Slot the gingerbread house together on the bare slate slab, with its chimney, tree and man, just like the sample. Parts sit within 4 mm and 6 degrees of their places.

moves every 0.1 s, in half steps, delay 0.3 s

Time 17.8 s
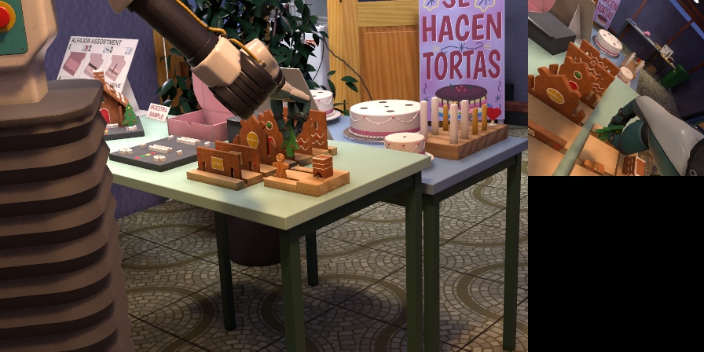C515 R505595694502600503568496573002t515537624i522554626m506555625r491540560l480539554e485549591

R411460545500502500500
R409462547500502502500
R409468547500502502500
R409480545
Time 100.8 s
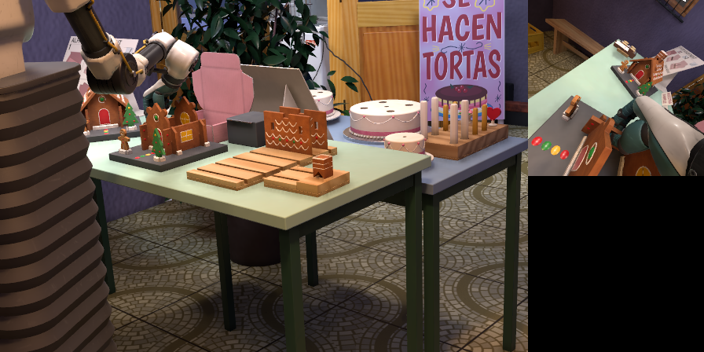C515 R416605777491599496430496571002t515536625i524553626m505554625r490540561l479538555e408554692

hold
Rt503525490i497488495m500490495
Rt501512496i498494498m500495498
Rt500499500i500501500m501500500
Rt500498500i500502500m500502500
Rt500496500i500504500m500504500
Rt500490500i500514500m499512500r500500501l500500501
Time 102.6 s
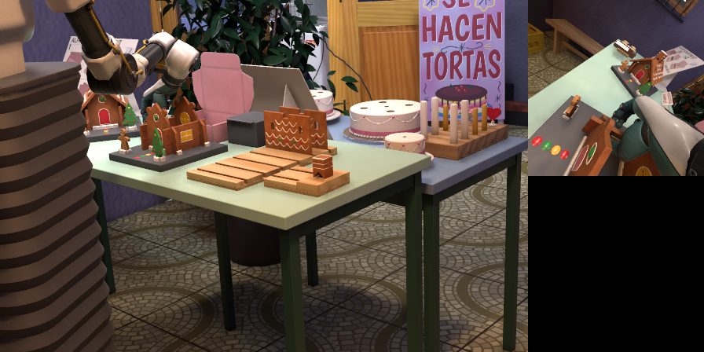C515 R416605777490599496430496571026t515526624i524567625m506567625r490540566l479539559e408554691

R500402498500502500500
R518408494500510500500
R540426489498518500500
R562452483498526498500
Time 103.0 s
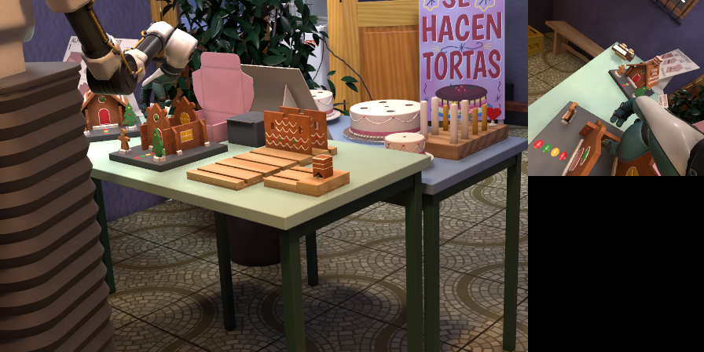C515 R416595776491599496430496571031t515524624i524570625m506570625r490540566l479539559e407554691

R576472479500534498500
R582482477500538498500
R582484477500538498500
R582482477500536496500
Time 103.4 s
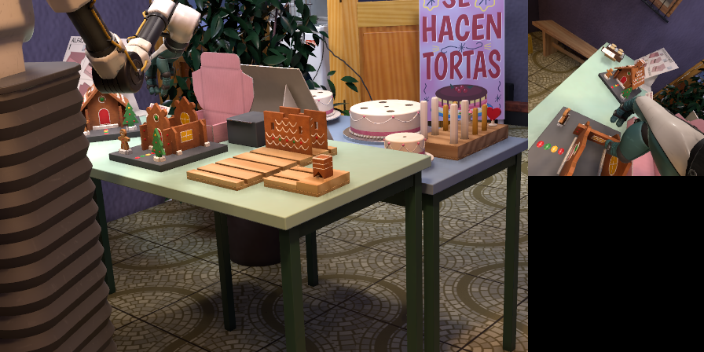C515 R423580775491600497438497579031t515523624i524570625m506570625r490540566l479539559e412554691

R582484477498536496500
R584482477498538496500
R582484477500538498500
R584486477500538496500
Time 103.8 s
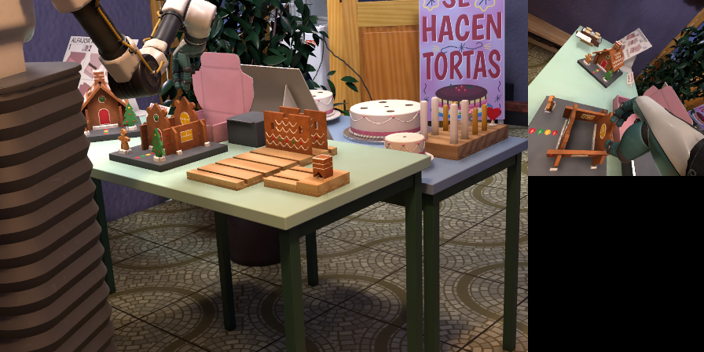C515 R443576770492600500464498593031t515523624i524570625m506570625r490540566l479539559e425556682

R582488477500536496500
R582494477500538496500
R582502477500538496500
R582512477500538496500
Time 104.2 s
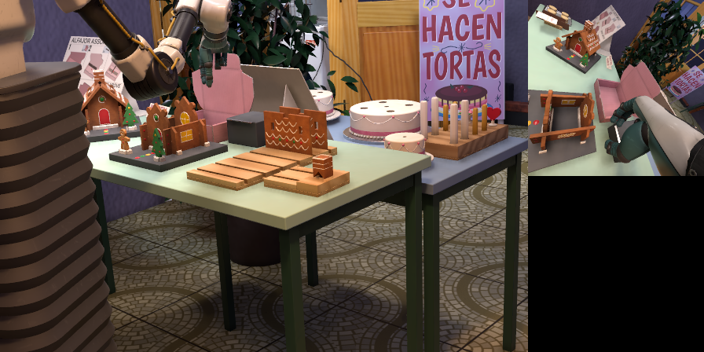C515 R459574766494600501487499599032t515523624i524570625m506570625r490540566l479539559e432555677

R582516477500538496500
R582520477500538498500
R582522479500536496500
R582524479500536496500
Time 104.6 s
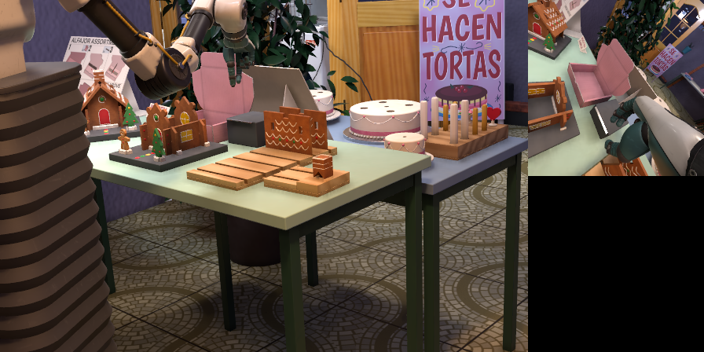C515 R477575762496600502514499599032t515523624i524570625m506570625r490540566l479539559e439553671

R584522477500538496500
R584520477500538496500
R582520477500538496500
R580522477500538496500
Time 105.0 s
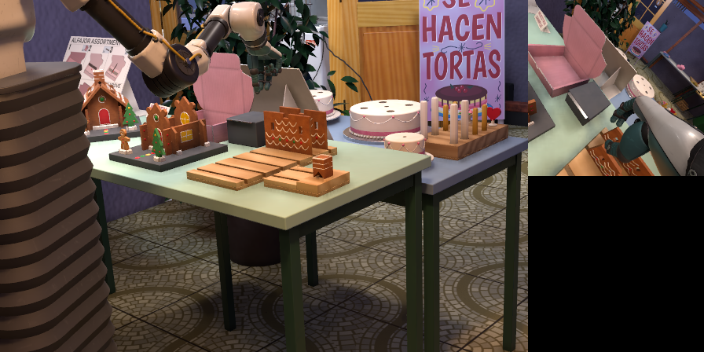C515 R494580757498600502539499592032t515523624i524570625m506570625r490540566l479539559e444551669

R574520481500534496500
R546512487498522496500
R518502494
R500496498500502498500
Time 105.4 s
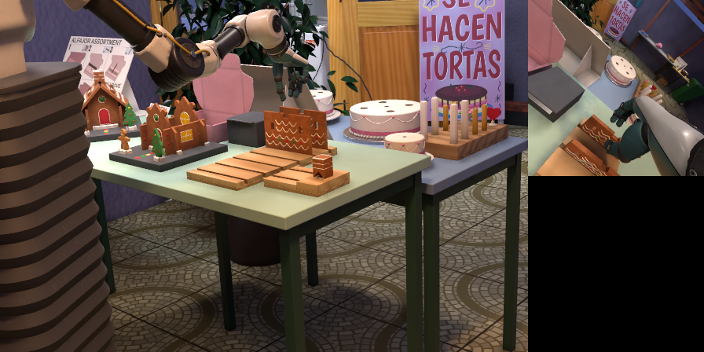C515 R512586753500600503563498578032t515523624i524570625m506570625r490540566l479539559e447548670

hold
hold
hold
R496530502t500505500i500495500m500495500
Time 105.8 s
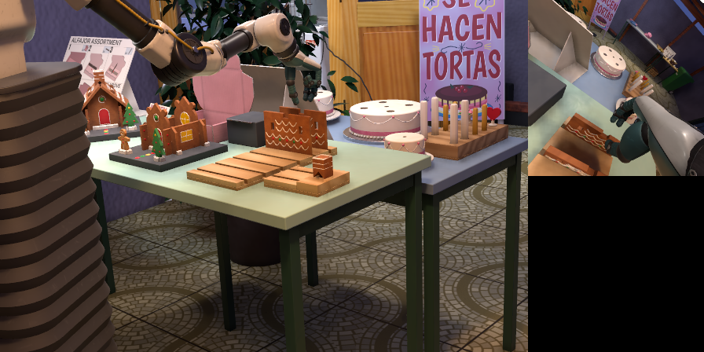C515 R519588751502600502570498571032t515523624i524570625m506570625r490540566l479539559e448546672

R496560504502500498500
R494562502t500505500i500495500m500495500
R498540500t500504500i500495500m500495500
R498518498t500504500i500495500m500495500
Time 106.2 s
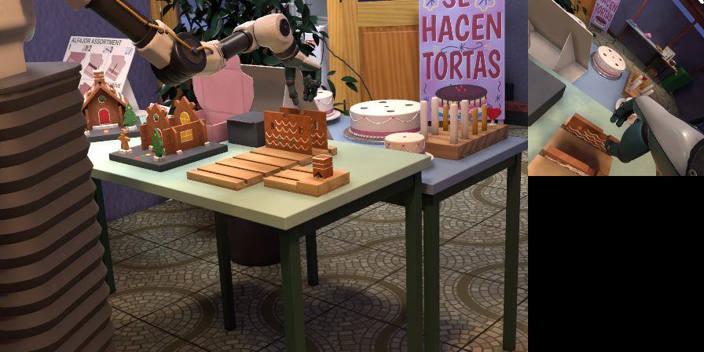C515 R519589751502600502570497571029t515524624i524569625m506569625r490540566l479539559e448546673

Ri500495500m500495500
Rt500504500i500494500m500495500
Rt500504500i500494500m500495500
Rt500504500i500494500m500495500
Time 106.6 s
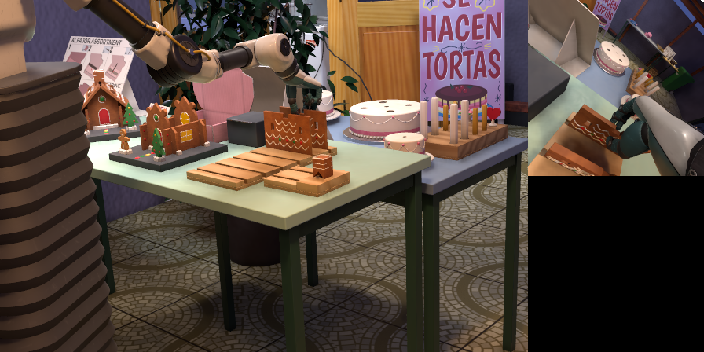C515 R519600752502600503570496571016t515531624i524562626m506562625r490540566l479539559e445547675

Rt500504500i500494500m500495500
Rt499500500i500498500
Rt501513496i498493497m499495497r500500499l500500499
Rt503526489i497488494m499490493r500500497l501500497
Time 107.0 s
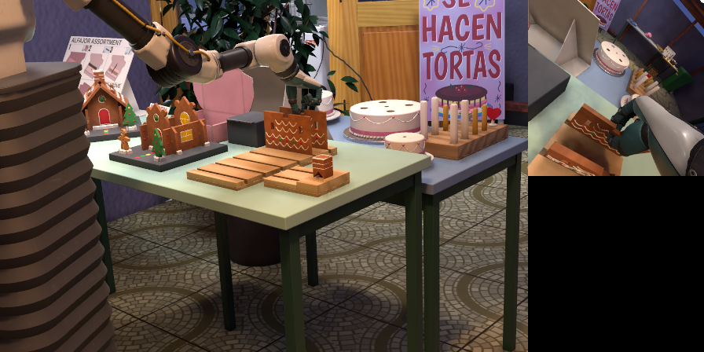C515 R519600752503600503570496571006t515534624i524556626m506556626r490540566l479539559e445547675

Rt504534483i496484492m499486491
Rt504532484r500500497l501501497
Rt504532485i496483492m499485492r500500497l500500497
Rl500500498
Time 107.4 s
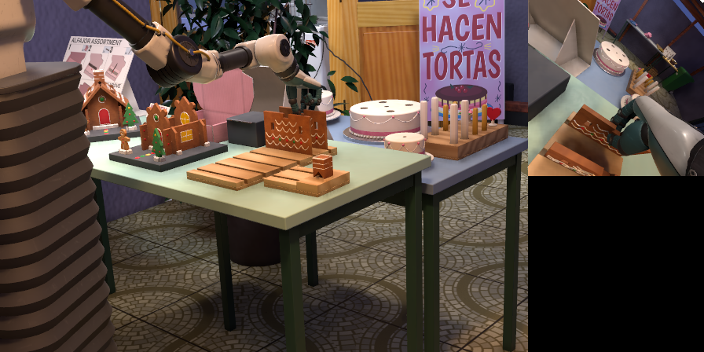C515 R519600752502600503570496571003t515536624i524553626m506554625r490540565l479539558e445547675

Rr500500497l500500498
hold
Rl501499500
hold
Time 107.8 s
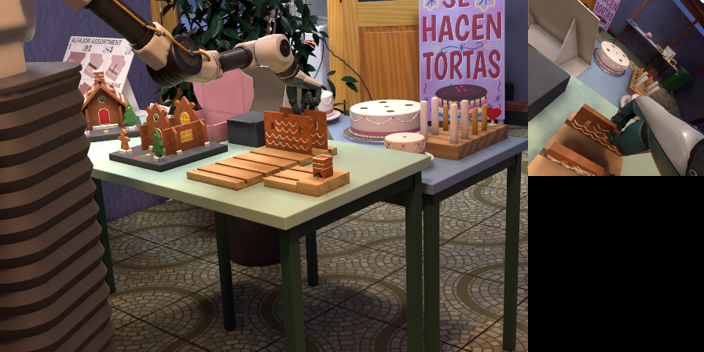C515 R519600752502600503570496571002t515537624i524554626m506554625r491540561l479539555e445547674

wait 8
R496486500
R496474498
R498462498
R498460498
R498470500
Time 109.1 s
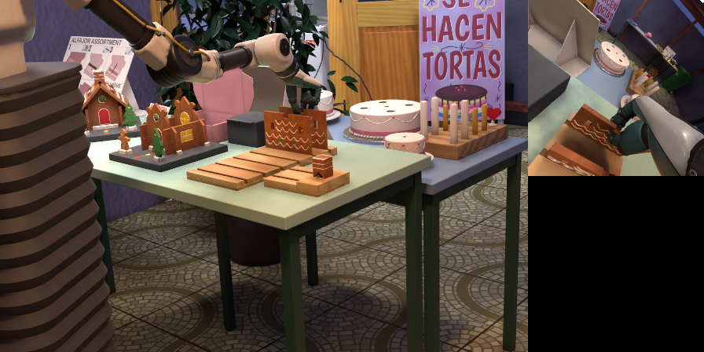C515 R518599752502600503570496571002t515537624i524553626m507554625r491540559l479538554e445547674

hold
R498494498
hold
hold
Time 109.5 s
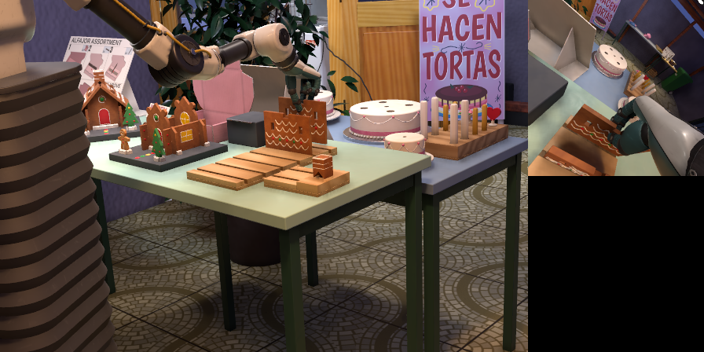C515 R518593752503600503570496571002t515537624i524553626m507554625r491540559l479538554e446547673

R482464512492488500500
R466432523484474500500
R457412535482466498500
R455418533480466500500
R455424531482466500500
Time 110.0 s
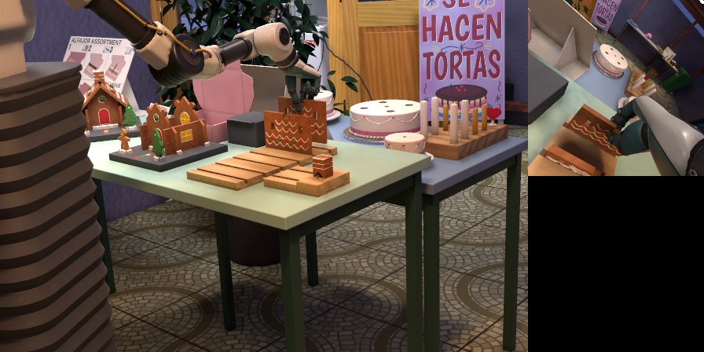C515 R518592752502600501568498573002t515537624i524553626m507554625r491540559l479538554e447547674

R454434527482468500500
R452450525480468500500
R450462523480468500500
R448474521480466500500
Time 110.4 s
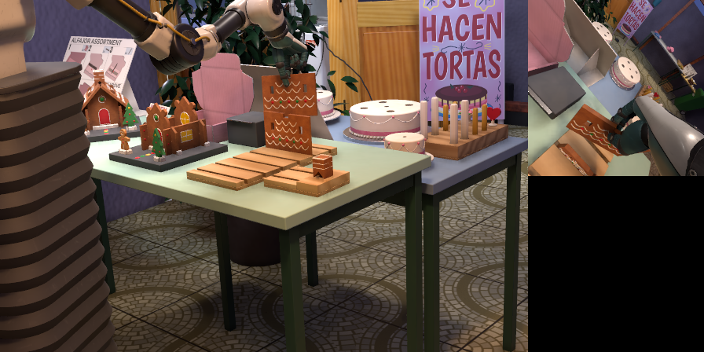C515 R510576759504599488549508587002t515537624i524553626m507554625r491540559l479538554e446541683

R446486519482468500500
R440492519482468500500
R438496515482468500500
R436496511480468500500
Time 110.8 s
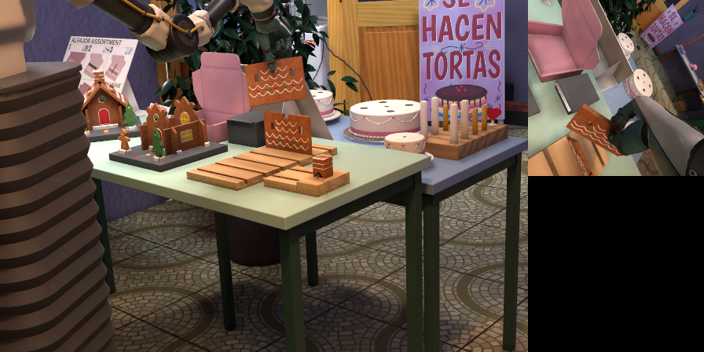C515 R500568763509597476528520594002t515537624i524553626m507554625r491540559l479538554e442536692

R432498507480468500500
R428496505482468500500
R426498503482466500500
R422500501480466500500
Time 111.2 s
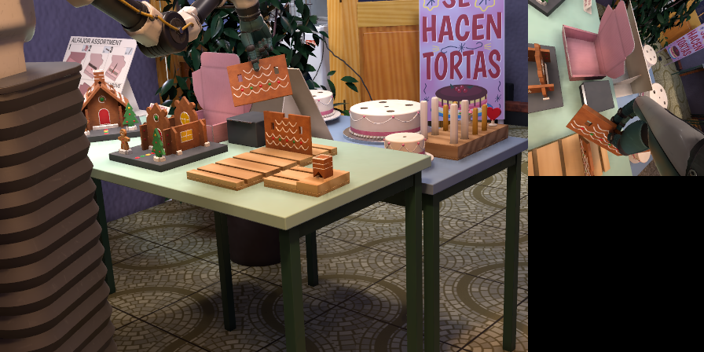C515 R488568767516593467506533594002t515537624i524553626m507554625r491540559l479538554e436534699

R420504499480468500500
R418510495480468500500
R416518493482468498500
R412528491482468498500
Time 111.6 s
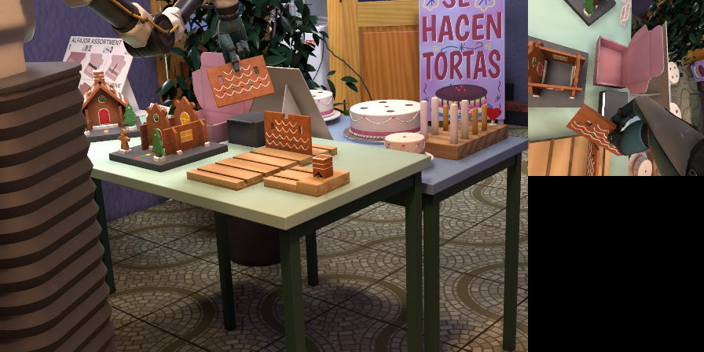C515 R474568767525588459484545588002t515537624i524553626m507554625r491540559l479538554e427535703

R410536489480468500500
R408540486480468500500
R410542487482470500500
R418542493484474500500
